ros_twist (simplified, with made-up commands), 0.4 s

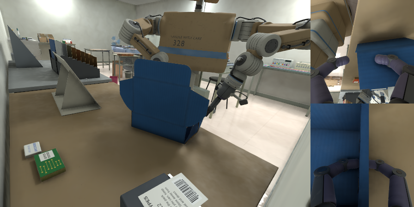R 446 -111 8, 59 -7 -81, -6 -100 4, 4, tips 0 -12 128, 0 9 129. L 389 169 88, -2 -42 -91, 99 -14 4, 47, tips 0 32 130, 0 -32 130. Base. Camera 1021 177 352, -87 -33 -38, -38 92 8

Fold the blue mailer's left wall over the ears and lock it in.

right_twist: {linear: {x: 0.000, y: 0.000, z: 0.000}, angular: {x: 0.00, y: 0.00, z: 0.00}}
right_gripper: {position: 0.000}
right_thumb: {thumb_x: 0.000, thumb_y: 0.000, thumb_z: 0.000}
right_index: {index_x: 0.000, index_y: 0.000, index_z: 0.000}
left_twist: {linear: {x: 0.020, y: -0.087, z: 0.002}, angular: {x: 0.42, y: -0.71, z: -1.04}}
left_gripper: {position: 0.047}
left_thumb: {thumb_x: 0.000, thumb_y: 0.000, thumb_z: 0.000}
left_index: {index_x: 0.000, index_y: 0.000, index_z: 0.000}
cmd_vel: {linear: {x: 0.000, y: 0.000}, angular: {z: 0.000}}
